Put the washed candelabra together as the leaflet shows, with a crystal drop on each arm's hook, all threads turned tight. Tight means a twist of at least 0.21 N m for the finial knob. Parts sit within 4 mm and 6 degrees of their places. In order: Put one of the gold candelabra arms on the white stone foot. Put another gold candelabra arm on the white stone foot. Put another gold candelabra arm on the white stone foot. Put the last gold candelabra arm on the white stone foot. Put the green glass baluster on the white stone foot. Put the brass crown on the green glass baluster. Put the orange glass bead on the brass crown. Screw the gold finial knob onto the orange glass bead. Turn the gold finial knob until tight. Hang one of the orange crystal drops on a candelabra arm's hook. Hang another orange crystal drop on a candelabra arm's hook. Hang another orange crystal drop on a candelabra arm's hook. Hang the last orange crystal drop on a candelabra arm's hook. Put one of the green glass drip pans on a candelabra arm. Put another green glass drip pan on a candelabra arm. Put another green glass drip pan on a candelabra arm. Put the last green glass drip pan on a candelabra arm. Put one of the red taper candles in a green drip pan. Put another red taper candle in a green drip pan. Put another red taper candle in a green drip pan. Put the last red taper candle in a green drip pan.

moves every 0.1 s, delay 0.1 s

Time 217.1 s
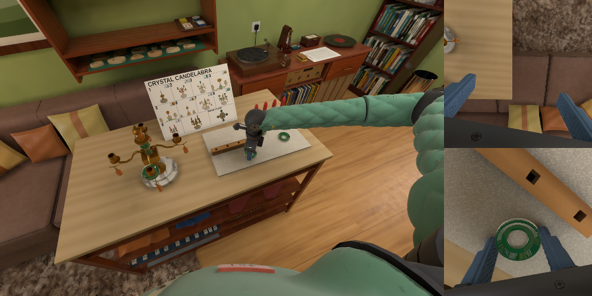C551 R528670380500600500535500594055e632572341 L319537322500600500401500484110e300504193 E491550

hold
hold
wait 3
R498491499
R496481499
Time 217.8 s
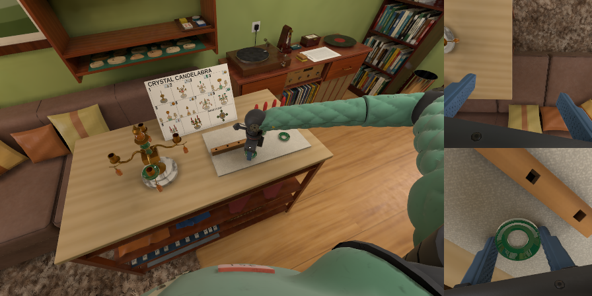C551 R528670380500600500535500594055e632572341 L319537322500600500401500484110e300504193 E491550

R488473498
R478471496499500500500
R467467495e505489498
R460466494499501500500e501487502
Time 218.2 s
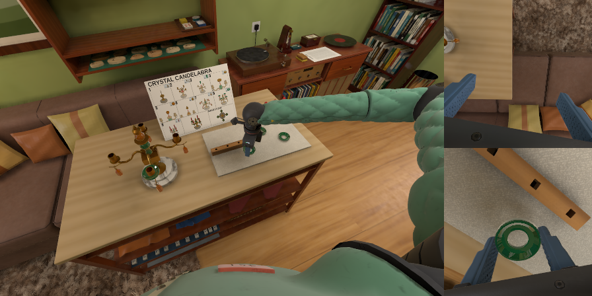C551 R522658380500600500535500594055e628568345 L319537322500600500401500484110e300504193 E491550

R456465494e498487504
R455466493
R455468493
R456469493499500501500
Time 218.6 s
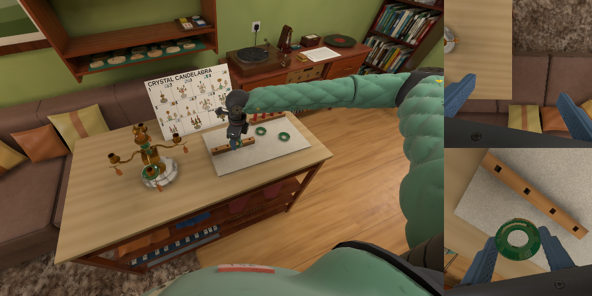C551 R507645377500600500536500593055e619564353 L319537322500600500401500484110e300504193 E491550

R455468494
R455469494499501501500e496489503
R454471493
R453471493
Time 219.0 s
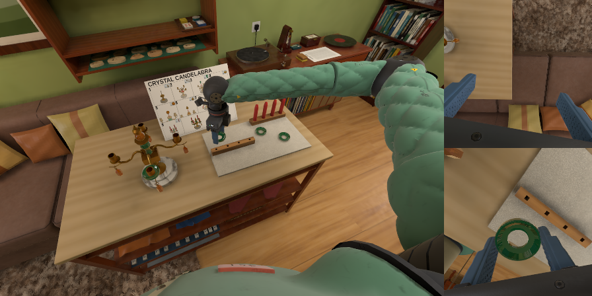C551 R489631375499600499536501593055e604560362 L319536322500600500401500484110e300504193 E491550

R453473493
R452473494500500501500
R453476494500501501500e495490502
R454481493
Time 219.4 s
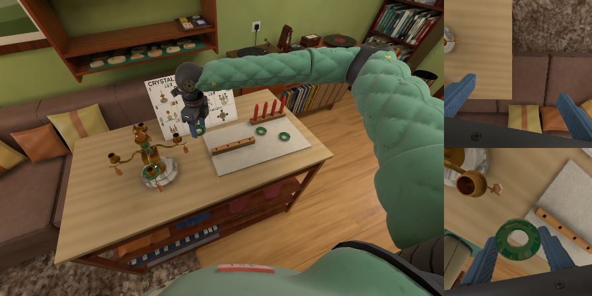C551 R470619372498600499537502593055e586556369 L319536322500600500401500484110e301504193 E491550

R459488494
R466496495
R478506498
R488512499499500501500
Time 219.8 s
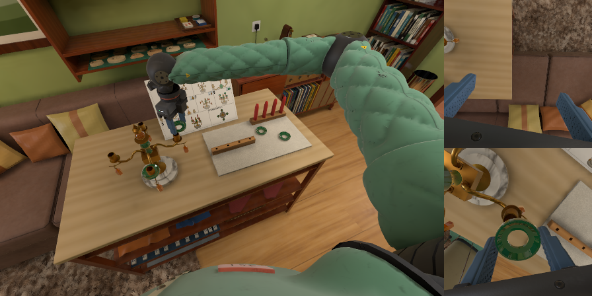C551 R454612370498600499538502593055e570552373 L320535322500600500401500484110e301503193 E491550

R495510499
hold
hold
hold
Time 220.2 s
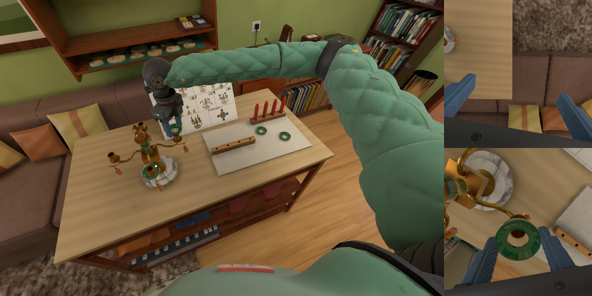C551 R451615369497600498538503593055e567554374 L320535322500600500401500484110e301503193 E491550

R498508500501500500500
R498515500
R499515499
R499512500
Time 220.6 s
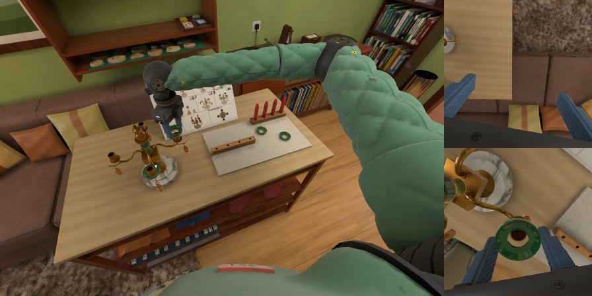C551 R451619369497600499538502593055e567556374 L320535322500600500401500484110e301503193 E491550

R499510500
R499509499
hold
R498502500
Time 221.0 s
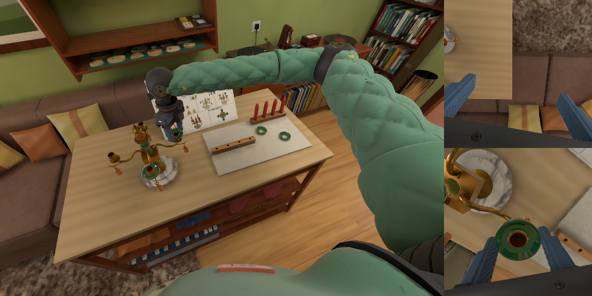C551 R451622369497600499538502593055e567558373 L320535322500600500401500484110e301503193 E491550

hold
hold
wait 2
R500501500
hold
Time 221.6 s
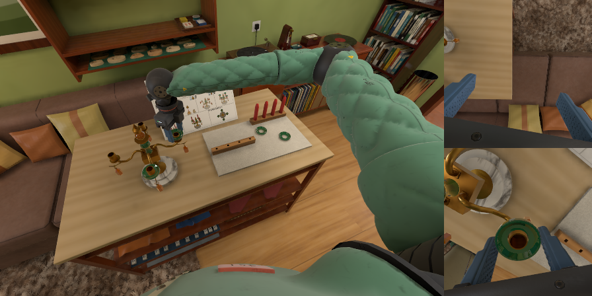C551 R450622369497600499538502593055e567558374 L320535322500600500401500484110e301503193 E491550

hold
R499501500
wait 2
R498506500
R498511500
R498513499
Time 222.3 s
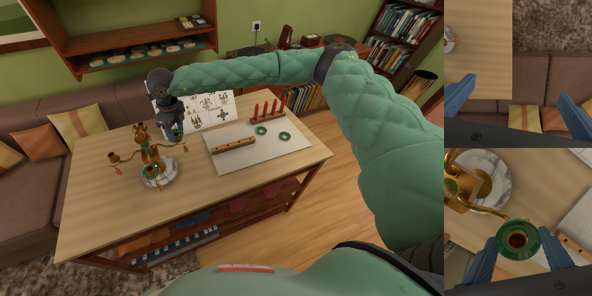C551 R451624369497600499538502593055e567559373 L320535322500600500401500484110e301503193 E491550

R498510499500500500517
R498507499
hold
hold
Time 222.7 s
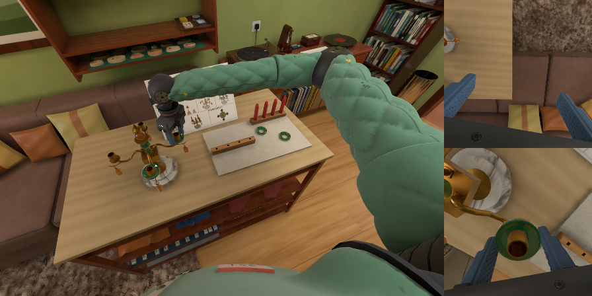C551 R450627369497600499538502593071e567561373 L320535322500600500401500484110e301503193 E491550

R499501500
hold
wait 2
R499490500
R500479500
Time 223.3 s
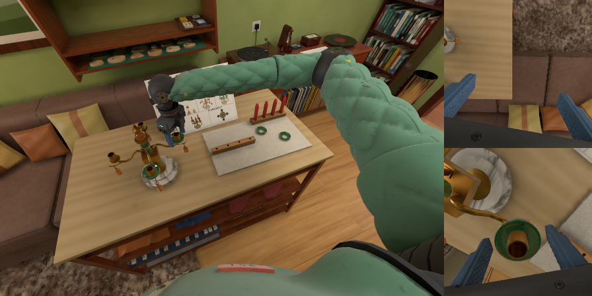C551 R451626369497600499538502593072e567560373 L320535322500600500401500484110e301503193 E491550

R503474502
R507479504500500500504
R515485508
R523493512
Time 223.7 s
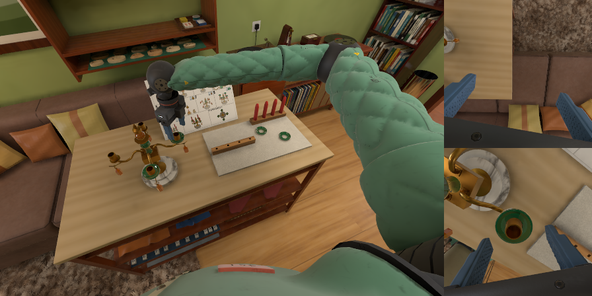C551 R454616371496600499538502593076e571555373 L320535322500600500401500484110e301503193 E491550

R534500517500500499500e573498481
R541506520e576498478
R545512522
R546517523
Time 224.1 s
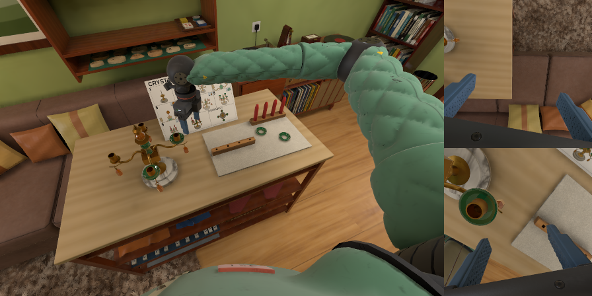C551 R471618379497600499538502593076e587553369 L320535322500600500401500484110e301503193 E491550

R546516523500499499500
R546520523
R546521523
R545522523500500499500e566507465
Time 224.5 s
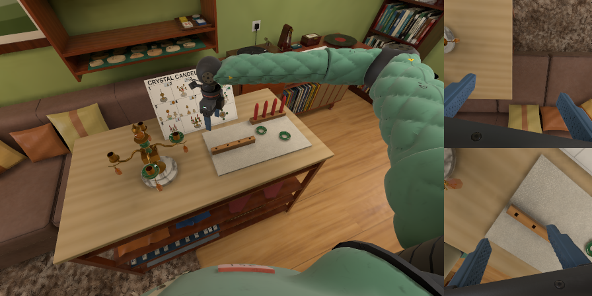C551 R491625389497600499537502593076e604557362 L319535322500600500401500484110e301503193 E491550

R545522523
R545523523501500499500
R544524521
R544524522500499499500
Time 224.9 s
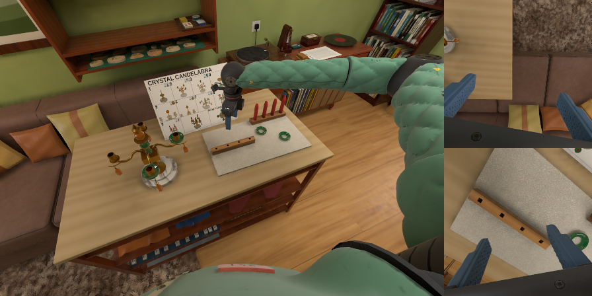C551 R508634398498600500537501593076e614558356 L319535322500600500401500484110e300503193 E491550

R543524522e545508467
R543525521e542506468
R544526521501500499500
R541526520
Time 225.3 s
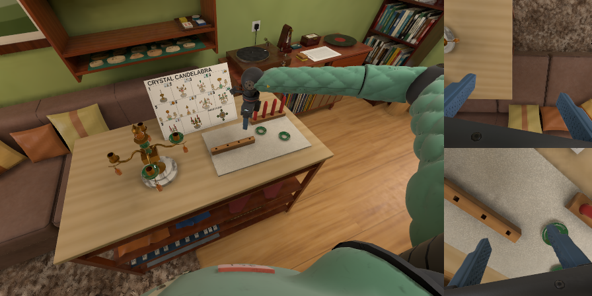C551 R529645408499600500536500593076e627561347 L319535322500600500401500484110e300504193 E491550

R538526520
R534525518500500499500
R524521512
R515516507
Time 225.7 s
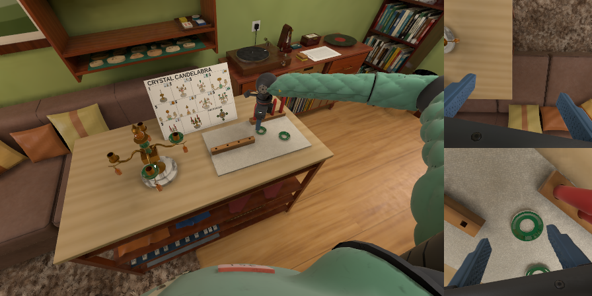C551 R542654415500600500536500593076e632564343 L319535322500600500401500484110e300504193 E491550

R506508503
hold
R498501499
hold
hold
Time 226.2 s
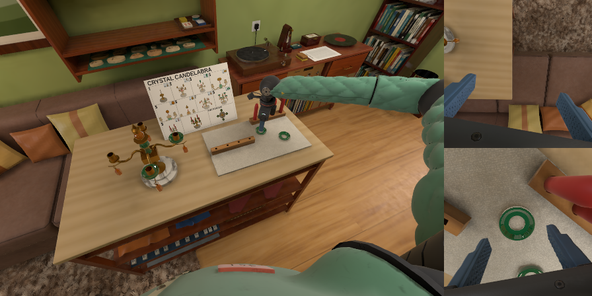C551 R546657417500600500536500593076e633565342 L319535322500600500401500484110e300504193 E491550

hold
R497501499
R496500499
hold
hold
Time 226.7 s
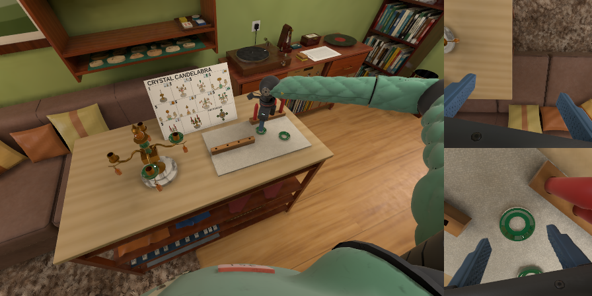C551 R545657417500600500536500593076e633565342 L319535322500600500401500484110e300504193 E491550

hold
R498509499
R497517499
R497523499e507510492
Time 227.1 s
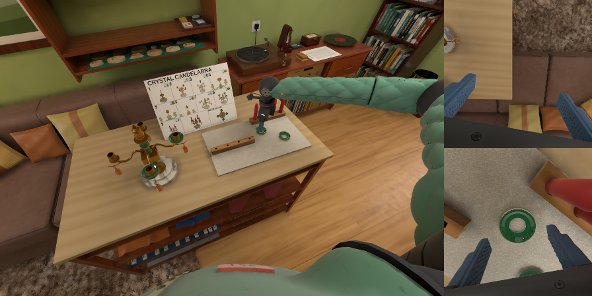C551 R545659417500600500536500593076e633566342 L319535322500600500401500484110e300504193 E491550

R498522499
R498519499
R498514498
R498507499
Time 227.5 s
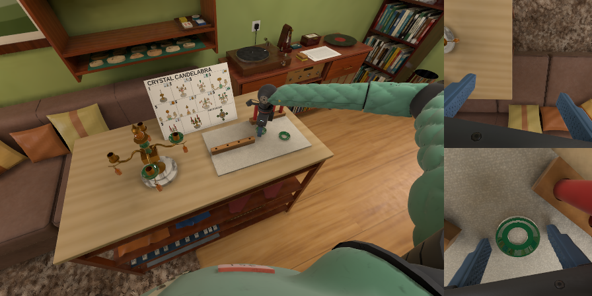C551 R545668417500600500536500593076e631568343 L319535322500600500401500484110e300504193 E491550

hold
hold
R497500499500499500460
R497500499500499500460
R498501499499500500460
